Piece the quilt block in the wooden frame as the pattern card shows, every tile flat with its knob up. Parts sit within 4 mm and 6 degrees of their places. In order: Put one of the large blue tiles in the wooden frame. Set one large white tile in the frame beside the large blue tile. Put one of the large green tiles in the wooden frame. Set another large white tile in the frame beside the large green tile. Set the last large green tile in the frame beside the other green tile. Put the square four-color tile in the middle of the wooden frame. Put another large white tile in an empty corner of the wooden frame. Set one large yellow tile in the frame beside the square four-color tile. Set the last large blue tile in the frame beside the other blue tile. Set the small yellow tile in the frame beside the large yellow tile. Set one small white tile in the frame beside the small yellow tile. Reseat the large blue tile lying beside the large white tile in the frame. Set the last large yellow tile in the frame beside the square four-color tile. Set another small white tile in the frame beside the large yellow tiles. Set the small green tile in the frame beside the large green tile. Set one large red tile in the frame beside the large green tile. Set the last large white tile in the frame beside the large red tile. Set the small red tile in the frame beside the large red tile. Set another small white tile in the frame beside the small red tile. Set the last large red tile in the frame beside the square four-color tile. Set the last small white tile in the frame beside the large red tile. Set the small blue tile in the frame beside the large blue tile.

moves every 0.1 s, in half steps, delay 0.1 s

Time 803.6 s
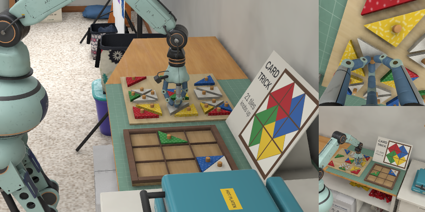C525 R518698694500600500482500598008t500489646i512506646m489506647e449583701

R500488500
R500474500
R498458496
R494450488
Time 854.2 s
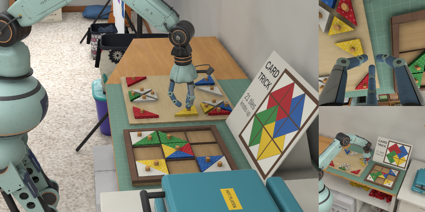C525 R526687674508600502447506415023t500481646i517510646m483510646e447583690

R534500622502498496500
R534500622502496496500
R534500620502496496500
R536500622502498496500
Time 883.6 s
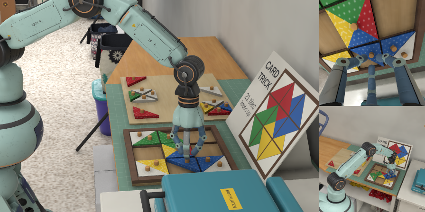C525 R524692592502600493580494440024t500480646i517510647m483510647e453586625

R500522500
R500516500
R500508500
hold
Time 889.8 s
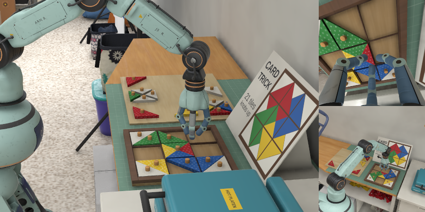C525 R529687620500600500580500440023t500480647i517510647m484510647e455584635

R524500618
R524500620
R524500618
R524500618
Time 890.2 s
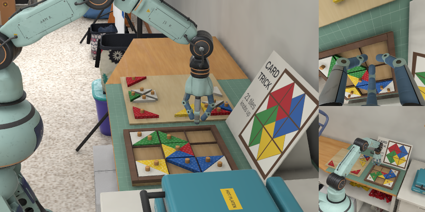C525 R535687645500600500580500439023t500480647i517510647m484510647e457586648

R524502620
R524500618
R523500616
R521502608
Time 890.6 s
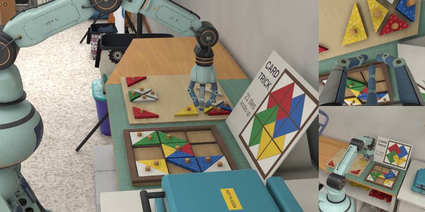C525 R540687671500600500580500439023t500480647i517510647m484510647e460592660

R517504596
R513504574
R511506552
R506508530
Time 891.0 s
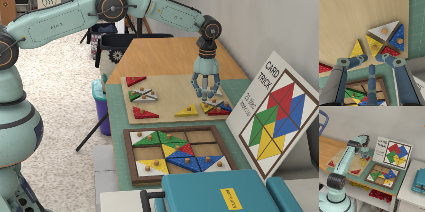C525 R544688690500600500580500439023t500480647i517510647m484510647e462602670

R504508514
R502506504
R500508500
hold
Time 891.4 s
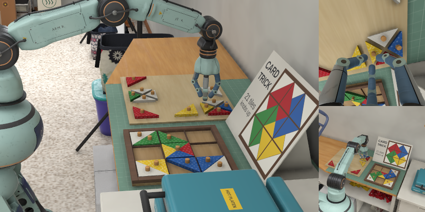C525 R544690693500600500580500440023t500480647i517510647m484510647e463606673

R500504500
hold
hold
hold
R504510500
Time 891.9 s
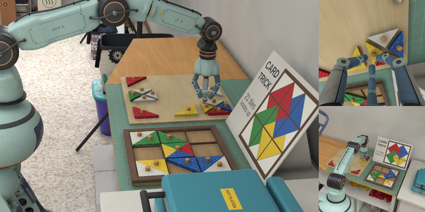C525 R544690693500600500580500440023t500480647i517510647m484510647e463606673

R506520500
R506528500500502500500
R504528502
R500526502
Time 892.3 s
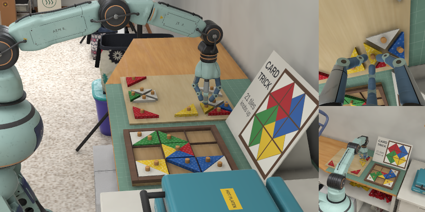C525 R545694693500600500579500439023t500480647i517510647m484510647e464609673

R500516500t500505500i496497500m504497500
R500508500
Rt500505500i496497500m504497500
Rt500505500i495497500m505497500
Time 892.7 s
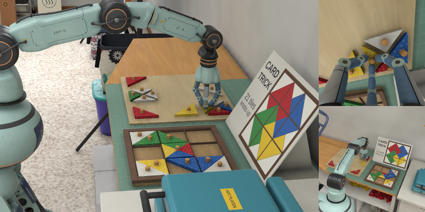C525 R545698693500600500579500439018t500483647i515508647m486508647e465612673

Rt500505500i495498500m505497500
Rt500505500i499500500m505497500
Rt500501499i497499498m503499498
Rt500506496i490494494m509495494
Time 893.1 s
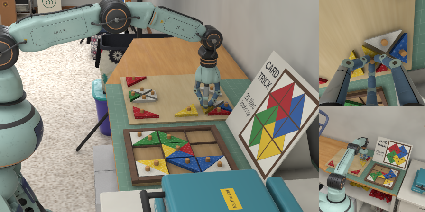C525 R545698694500600500579500439011t500488647i513507648m489506648e465612673

Rt500512493i482490489m516491489
Rt500515492i479488487m519489487
R500498500
R500488500i481489488
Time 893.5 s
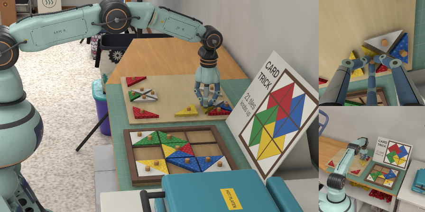C525 R545698694500600500579500439008t500489646i511506646m490506646e465612673

R500474498m519490488
R498458494
R496450488
R492454468
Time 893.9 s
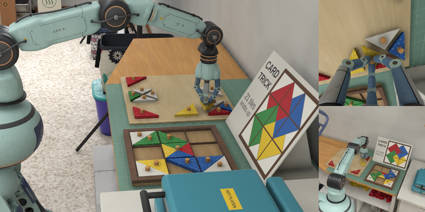C525 R545693693500600500579500439008t500489646i511506646m490505646e464608673

R483466444
R475482416
R469494394
R464498380
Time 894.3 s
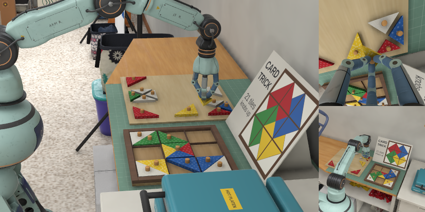C525 R542686682500600500579500439008t500489646i511506646m490505646e461596666

R464498378
R462500374
R462500376
R462500376
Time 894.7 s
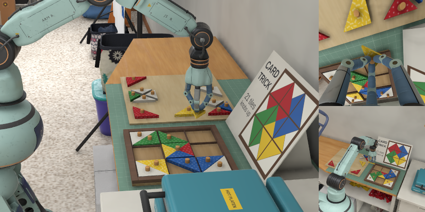C525 R534685655500600501579500439008t500489646i511506646m490505646e456584653

R462500376
R462500374
R462500374
R464500376
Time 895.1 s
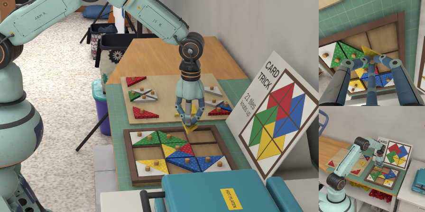C525 R525685628500600501579500439008t500489646i511506646m490505646e452579640

R464500378
R467502388
R469506398
R477512422
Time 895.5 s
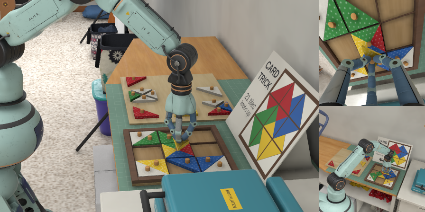C525 R517686602500600501579500439008t500489646i511506646m490505646e448578628

R483520444
R490526468
R496526486
R500518496
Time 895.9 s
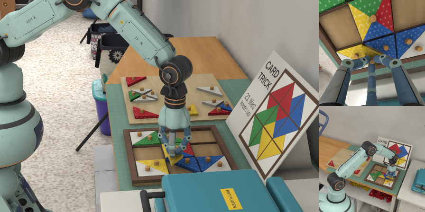C525 R513690589500600501579500439008t500489646i511506646m490505646e448580621

R500512500
R500506500
R500504500
hold
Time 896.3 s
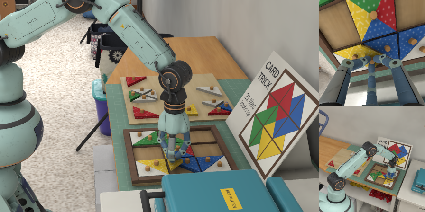C525 R513693588500600500579500439008t500489646i511506646m490505646e449582620

hold
hold
R500504498
R502508498500502500500
R502510498
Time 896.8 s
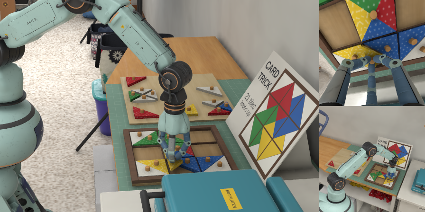C525 R513693588500600500579500439008t500489646i511506646m490505646e449582620

R500512500t500514492m519491488
R500512500
R500512500i480491488
R498512500
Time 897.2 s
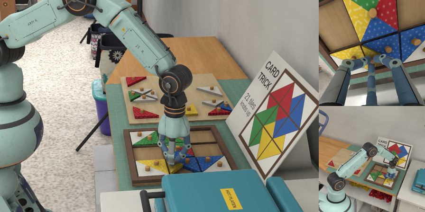C525 R513696588500600500579500438007t500490646i512505646m489505646e450584620

R498510502
R498504502t500513493m520493489
hold
hold
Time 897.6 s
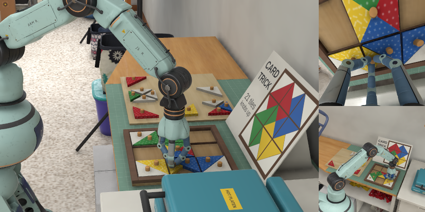C525 R513697588500600500579500438007t500490645i512506646m489505646e450584620

Rt500509495i484493492m515494492
Rt500503499i494497498m506498498
R500502502t500499500i501500500m499500500
R500500502t500497500i503501500m497502500
R500492500t500495499i504502499m496502499
R498482500t500493500i505503499m495504499
R498468504i503503500m496503500
R496462514t500496501
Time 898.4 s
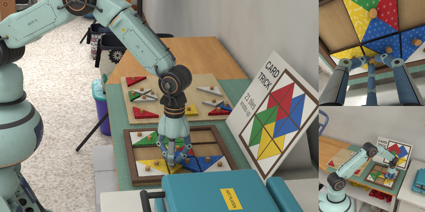C525 R513695588500600500579500438017t500485645i515508646m485507646e449583620

R494464534m499501501
R489476558
R483486586
R477494610
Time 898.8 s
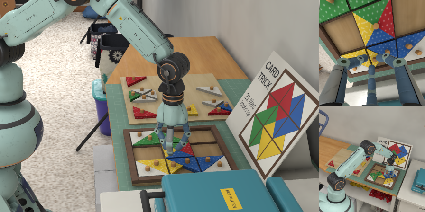C525 R512688595500600500579500438023t500481646i517510647m483510647e446577625

R474498620
R474500626
R474500626
R474500626
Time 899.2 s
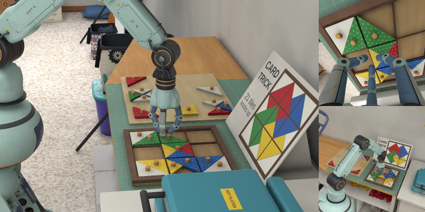C525 R506687621500600499578499438023t500481646i517510647m483510647e443568638

R474500626
R472500628
R472500628
R472500630
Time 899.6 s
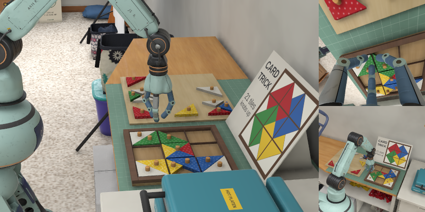C525 R501687649500600499578499438023t500481646i517510647m483510647e439564651

R474500628
R474500628
R474500626
R474500628
